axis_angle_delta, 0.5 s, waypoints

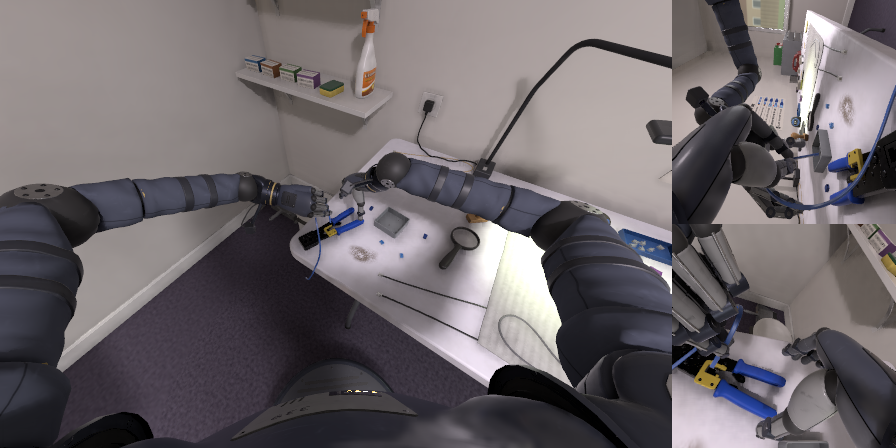R 582 -99 825, -2 6 -100, 92 40 1, 89, tips 15 -5 124, 21 97 127, 4 100 125, -12 100 122, -28 98 106. L 542 -23 850, 31 -74 -60, 71 60 -37, 0, tips 15 -41 124, 17 -53 125, 7 -46 62, -10 -43 56, -22 -42 51. Base. Head -6 52. Camera 125 -7 1319, 62 -6 -78, -10 -100 0

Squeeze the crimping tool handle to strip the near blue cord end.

right position: 0.1 0.5 -2.5; rotation: -0.76 -0.15 0.63 4.7; gripper: 8.8; thumb: 0.0 0.0 0.0; index: 0.0 0.3 -0.2; middle: 0.0 0.0 0.0; ring: 0.0 0.0 0.0; little: 0.0 0.2 -0.1
left position: 0.1 0.0 -2.4; rotation: 0.15 -0.78 -0.61 19.3; thumb: 0.1 -1.0 -0.3; index: 0.1 1.0 -0.4; middle: 0.0 0.0 0.0; ring: 0.0 0.0 0.0; little: 0.0 0.0 0.0
base: 0.0 0.0 0.0
